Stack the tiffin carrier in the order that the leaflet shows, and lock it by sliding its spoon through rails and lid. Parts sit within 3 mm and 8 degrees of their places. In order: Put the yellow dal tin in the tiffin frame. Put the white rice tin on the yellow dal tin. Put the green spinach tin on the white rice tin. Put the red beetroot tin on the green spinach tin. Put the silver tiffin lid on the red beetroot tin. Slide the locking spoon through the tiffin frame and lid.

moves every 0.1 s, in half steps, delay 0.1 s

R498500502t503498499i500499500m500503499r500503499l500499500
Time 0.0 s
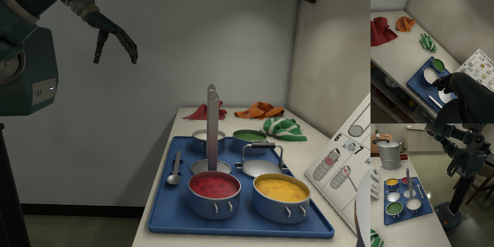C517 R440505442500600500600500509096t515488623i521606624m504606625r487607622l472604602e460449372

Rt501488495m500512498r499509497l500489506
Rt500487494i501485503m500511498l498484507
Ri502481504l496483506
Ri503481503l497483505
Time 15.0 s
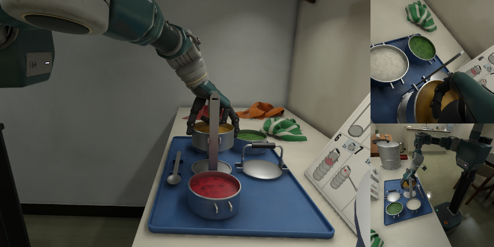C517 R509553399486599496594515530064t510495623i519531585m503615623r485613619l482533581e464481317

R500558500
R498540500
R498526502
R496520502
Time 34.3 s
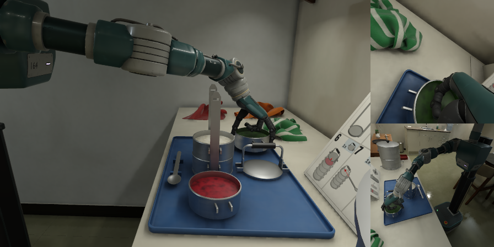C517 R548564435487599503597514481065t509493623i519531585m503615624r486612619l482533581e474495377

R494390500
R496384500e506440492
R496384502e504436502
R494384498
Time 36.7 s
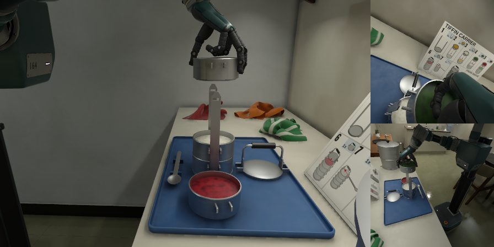C517 R513507399487599504594514470065t509492623i519531585m503615624r486612619l482533581e467467327

R494522506500500500500
R494538506
R496542504
R498546502
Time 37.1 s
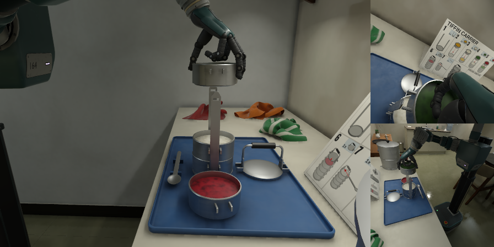C517 R512512400487599505594514470065t509492623i519531585m503615624r486612619l482533581e468469327

R498546502
R498548502
R498550502
R498562500e500524496
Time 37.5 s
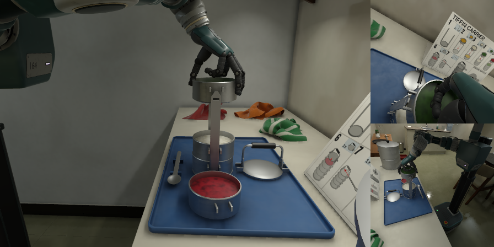C517 R512522400487599505595514471065t509493623i519531585m503615624r486612619l482533581e468474326

R498574500
R498578502
R498570502
R498552502
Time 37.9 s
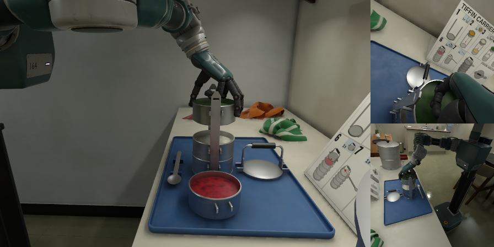C517 R512536400486599505594514471065t509492623i519531585m503615624r486612619l482533581e468481326

R498536500
R498524502
R498518502
R498510502
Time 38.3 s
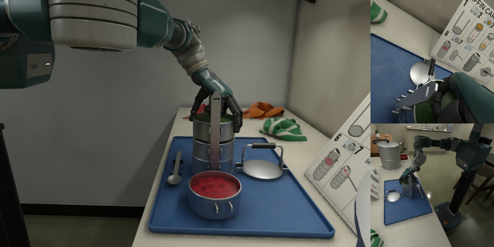C517 R512545400487599505595514471065t509492623i519531585m503615624r486612619l482533581e468485326

hold
hold
Rt511487497m500506498r499505498
Rt511486497m500508498r499507497
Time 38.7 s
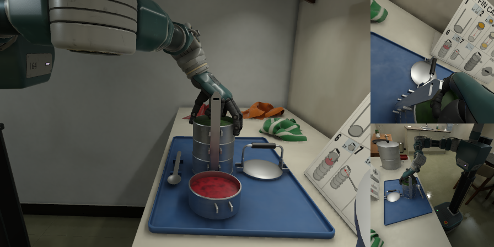C517 R512546400487599505595514471066t509492623i519531585m503615624r486612619l482533581e468486326

Rt511485495m500509497r499510496
Rt504486493m500503499r500503499
R496500502t498492496m500498501r501497502
Rt495498499m501496502
